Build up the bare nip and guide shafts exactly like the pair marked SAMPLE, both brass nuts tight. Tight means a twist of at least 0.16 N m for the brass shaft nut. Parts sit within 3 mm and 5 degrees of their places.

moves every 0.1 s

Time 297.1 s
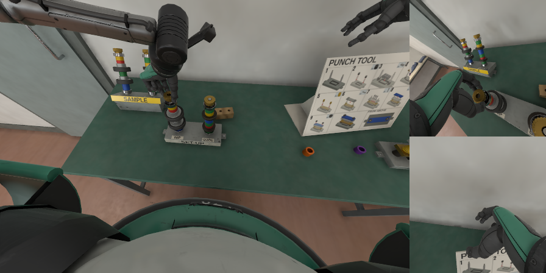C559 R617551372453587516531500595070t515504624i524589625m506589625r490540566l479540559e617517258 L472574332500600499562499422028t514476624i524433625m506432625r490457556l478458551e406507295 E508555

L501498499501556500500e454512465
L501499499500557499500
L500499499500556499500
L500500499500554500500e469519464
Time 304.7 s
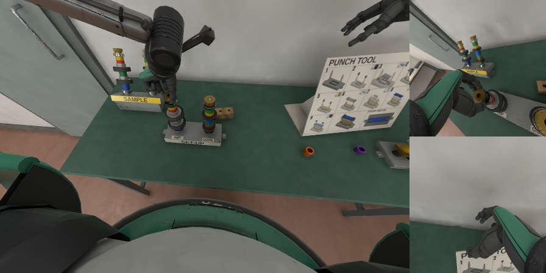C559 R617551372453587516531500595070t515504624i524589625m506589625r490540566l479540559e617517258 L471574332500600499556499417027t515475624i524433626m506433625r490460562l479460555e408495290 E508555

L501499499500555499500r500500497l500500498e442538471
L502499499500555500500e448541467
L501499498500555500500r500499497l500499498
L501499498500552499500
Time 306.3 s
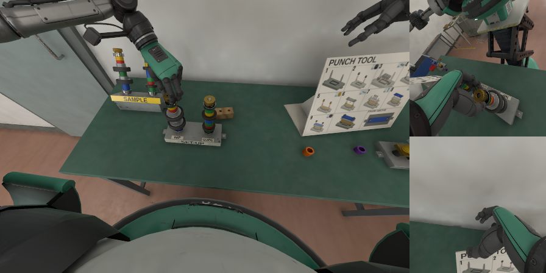C559 R617551372453587516531500595070t515504624i524589625m506589625r490540566l479540559e617517258 L471575332501600500432501573027t515476625i524433626m505434625r490458556l478458551e399521294 E508555

L499498499500555500500e539492526
L499498499500556501500
L499499500501556501500e536493518
L500498500501556501500e532483512
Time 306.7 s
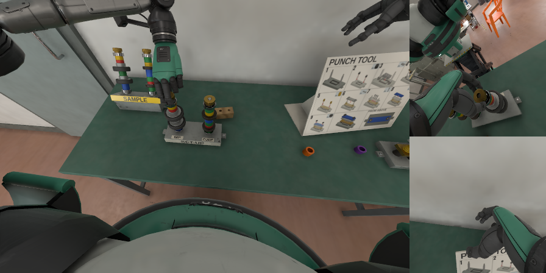C559 R617551372453587516531500595070t515504624i524589625m506589625r490540566l479540559e617517258 L471575332501600499506501600027t516476625i524433626m505434625r490458556l478458551e414519303 E508555

L499499500501555501500e528474506
L499499500501554501500e523474503
L499498500500538501500t500477493m501508497
L499498500500517501500
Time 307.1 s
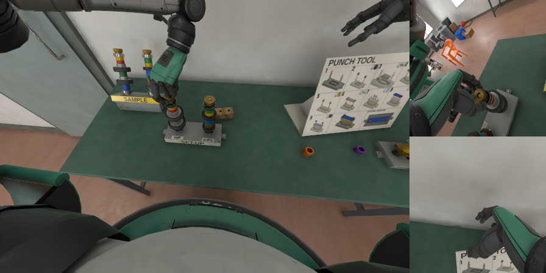C559 R617551372453587516531500595070t515504624i524589625m506589625r490540566l479540559e617517258 L471575332500600499569500572027t517476625i524433626m506434625r490458556l478458551e423511305 E508555

hold
hold
hold
hold
hold
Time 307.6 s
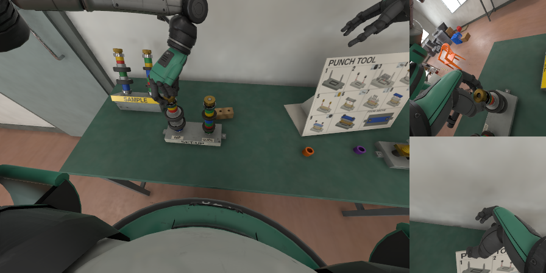C559 R617551372453587516531500595070t515504624i524589625m506589625r490540566l479540559e617517258 L471575332500600499572501570027t515476625i524433626m506433625r490458556l478458551e424511305 E508555

L499497500
hold
hold
L499497500500492500500t502481495i498512497m500508497e499498499
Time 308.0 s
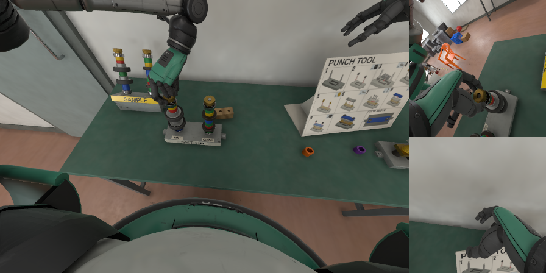C559 R617551372453587516531500595070t515504624i524589625m506589625r490540566l479540559e617517258 L471575332500600500572500570027t515476625i524433626m506433625r490458556l478458551e423511305 E508555

L499497499500481500500t501492498i499505499m500504499
L500497499500466500500t501500500i500499500m500499500e492503498
L500498499500453500500t501501500
L500498499501445500500t501501500i500498500m500498500e478502492
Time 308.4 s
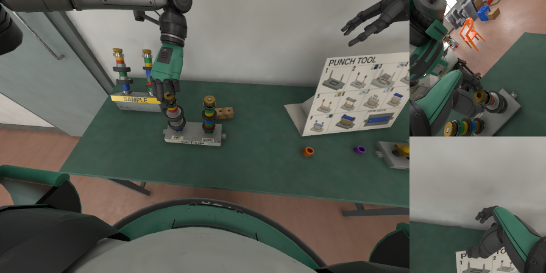C559 R617551372453587516531500595070t515504624i524589625m506589625r490540566l479540559e617517258 L471574332500600500524500597032t514478625i525432626m507431626r490458556l478458551e420512304 E508555

L500500499500444500500t501502500i500498500m500498500
L500500499500444499500t501503500i500495500m500496500e466503484
L499501499500444499500t501502500r500502503l500501501
L499500499500444500500r500502506l501502505e460499473
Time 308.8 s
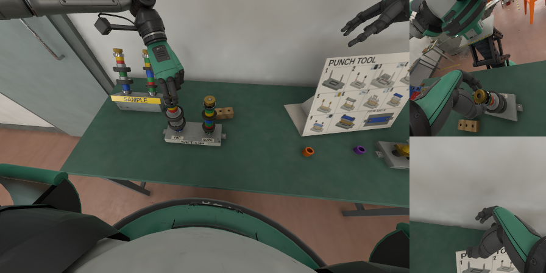C559 R617551372453587516531500595070t515504624i524589625m506589625r490540566l479540559e617517258 L471574332500600500455500589038t515481625i525427626m507428626r490458557l478459551e407513297 E508555

L500500499500444500500t500499500i499499500r500502505l501501504
L501500499501444500500l500500504
L501500499501444499500r500500502l500501504e463501462
L500500498501445499500r500500502e468504463
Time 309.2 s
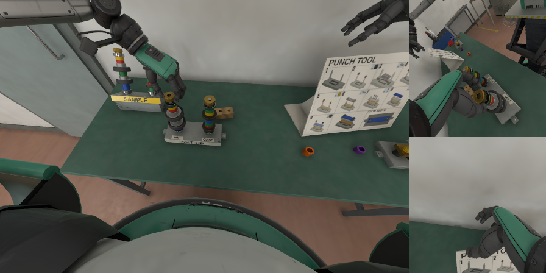C559 R617551372453587516531500595070t515504624i524589625m506589625r490540566l479540559e617517258 L471574332499600500402500518038t515480625i524427626m507427626r490460563l478461557e391513284 E508555

L500500499501447500500r500500502l501501503
L501500499501451500500r500500502
L501500499500455499500r500500502
L501499499500457499500r500500502e491505486
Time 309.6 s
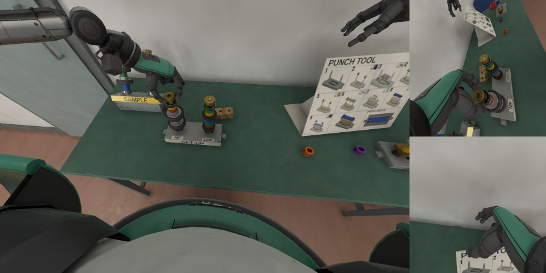C559 R617551372453587516531500595070t515504624i524589625m506589625r490540566l479540559e617517258 L471574332500600499412500452038t515480625i524427626m507427626r490460565l479461559e383514273 E508555

L501499500500457500500e494509494
L500500500500456501500e499510503
L500500501500453501500e505506513
L500500501501449500500
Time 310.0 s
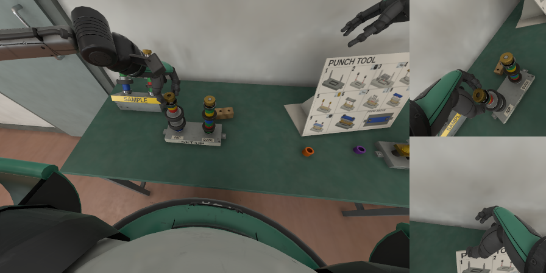C559 R617551372453587516531500595070t515504624i524589625m506589625r490540566l479540559e617517258 L471574332500600499452499413038t515480625i524427626m507426626r490460566l479461560e382518273 E508555

L500499501501446500500
L500499501500445501500e536479540
L500500501500444501500
L500500501500443501500e550479540
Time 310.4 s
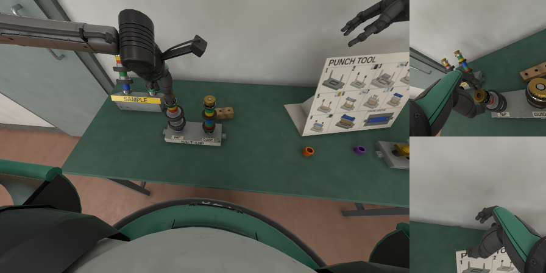C559 R617551372453587516531500595070t515504624i524589625m506589625r490540566l479540559e617517258 L471574332501600500537499407038t515480625i524427626m507427626r490460566l479461560e395511288 E508555

L500500500500443501500e551483535
L499499500499444502500e550484528
L500500499498444502500e549476519
L500499499499444501500e546472511
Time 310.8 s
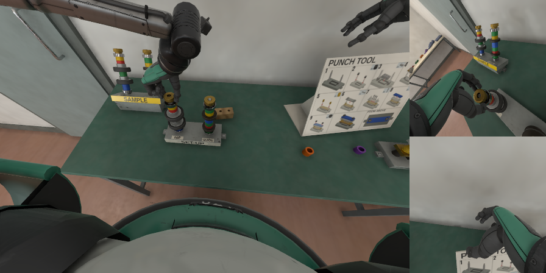C559 R617551372453587516531500595070t515504624i524589625m506589625r490540566l479540559e617517258 L471575332501600500589499454038t515480625i524427626m507427626r490460566l479461560e414504299 E508555

L500499499499449501500e537478506
L500499499499458501500e527488504
L500500499499465501500e525483499
L499500499499471500500e531469491
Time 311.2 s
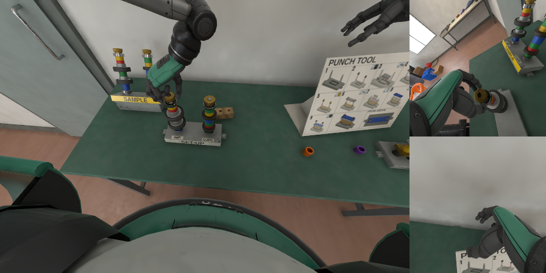C559 R617551372453587516531500595070t515504624i524589625m506589625r490540566l479540559e617517258 L471575331500600499598500521038t515480625i524427626m507427626r490460566l479461560e428496300 E508555

L499499500500483500500e524473490
L500498500
hold
hold
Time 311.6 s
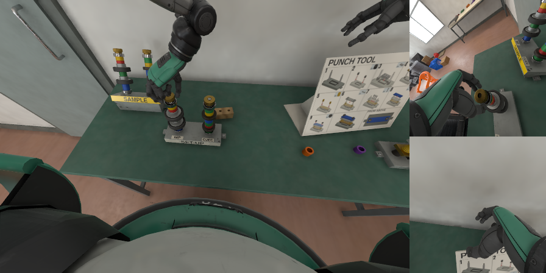C559 R617551372453587516531500595070t515504624i524589625m506589625r490540566l479540559e617517258 L471574332500600500595500531038t515480625i524427626m507427626r490460566l479461560e434489298 E508555

hold
hold
L501501499
hold
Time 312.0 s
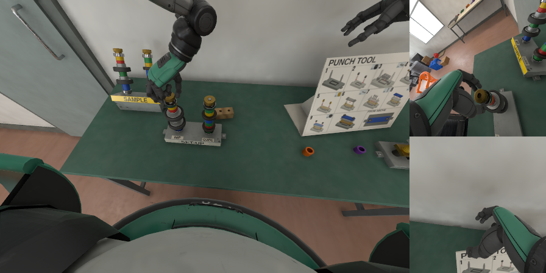C559 R617551372453587516531500595070t515504624i524589625m506589625r490540566l479540559e617517258 L471574332500600500595500531038t515480625i524427626m507427626r490460566l479461560e434489298 E508555

L500501500
hold
hold
L500500500500503500500t500498500i500504500m500502500
L500499500500506500500t500494500i500508500m500506500
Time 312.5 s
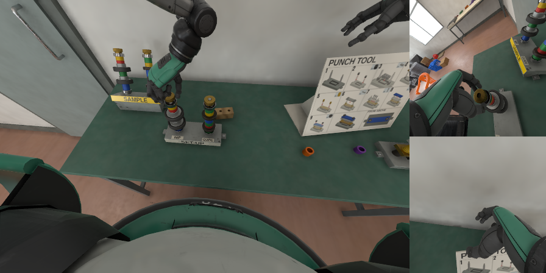C559 R617551372453587516531500595070t515504624i524589625m506589625r490540566l479540559e617517258 L471575332500600500596500529037t515479625i524427626m507427626r490460566l479461560e434489298 E508555

L500499500500511500500
L500500500500517500500t500499499i500508499m500506499
L500500499501532499500t500498499i500504499m500501499e491491492
L500500500501547499500t501489498i499508498m500504499r500500499l500500499
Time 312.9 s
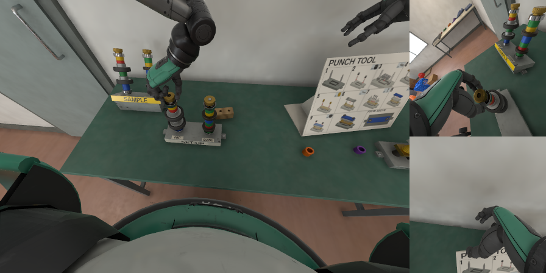C559 R617551372453587516531500595070t515504624i524589625m506589625r490540566l479540559e617517258 L471575332500600500600500493030t515478624i524432626m507432625r490460566l479461560e432487296 E508555

L500500500500554500500t501481496i498511497m499507498r500500497l500500497e468500490
L501500500500556500500t502476494i498514496m499510497l501500497e453517494
L501500500500556499500r500500497e444526491
L501500499500556499500i498515495m500510496r500500497l501499497e441531485
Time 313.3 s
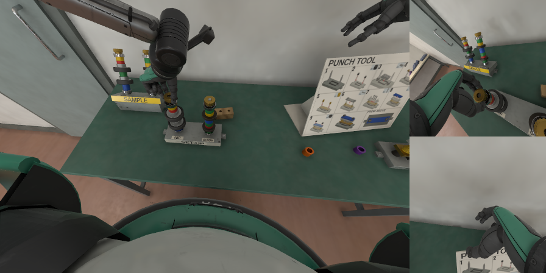C559 R617551372453587516531500595070t515504624i524589625m506589625r490540566l479540559e617517258 L471575332500600499564499423028t514475624i524432626m506433625r490460563l479461556e414492292 E508555

L502500499500555499500e440536478
L502499499500555499500r500500497l500500498
L502499498500556499500r500499497l500500498e447542465
L502499498501556500500
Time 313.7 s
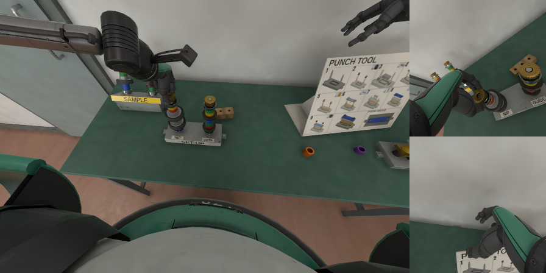C559 R617551372453587516531500595070t515504624i524589625m506589625r490540566l479540559e618517258 L471575332500600499489499401027t513475624i524432626m506433625r490460559l479460553e391507281 E508555

L502500498501552499500
L502500498500548499500t504478494r500499498l500499498
L502499497499546499500
L502499498499545499500
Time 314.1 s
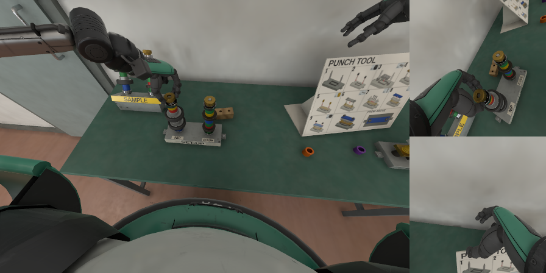C559 R617551372453587516531500595070t515504624i524589625m506589625r490540566l479540559e617517258 L471575332499600500433499425027t513475624i524432626m506433625r490459557l479459551e382516272 E508555

L501499498499544499500t505478494r499499499l500499499
L501499497499545499500e504513512
L501499497499547499500
L501499497499550499500
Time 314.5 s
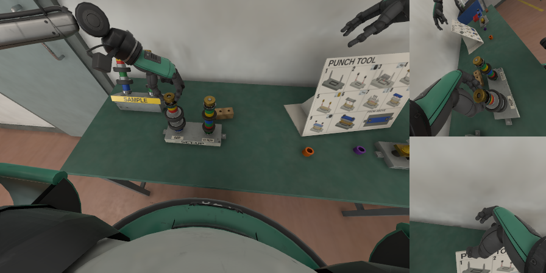C559 R617551372453587516531500595070t515504624i524589625m506589625r490540566l479540559e617517258 L471575332499600501401499490027t514476625i523433626m506433625r490458556l478458551e383520276 E508555

L500499497499554499500
L500499497498556500500
L500499498498556500500
L500499498499556500500e538500536
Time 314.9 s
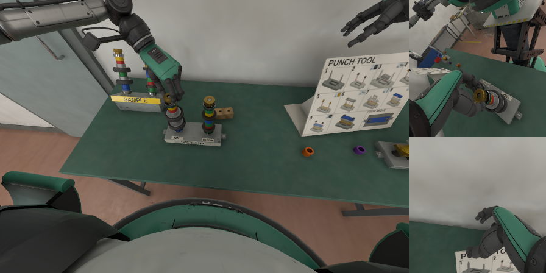C559 R617551372453587516531500595070t515504624i524589625m506589625r490540566l479540559e617517258 L471575332500600501423500564027t514476625i523433626m506433625r490458556l478458551e394521289 E508555

L499499498499556500500t504478494m500509497r500499500
L499499498499556501500i499514497m500508497e540493527
L499499499499556501500t504481495i499513497m500507498
L499499499500556501500t504478494i498514496m500508497e536492518
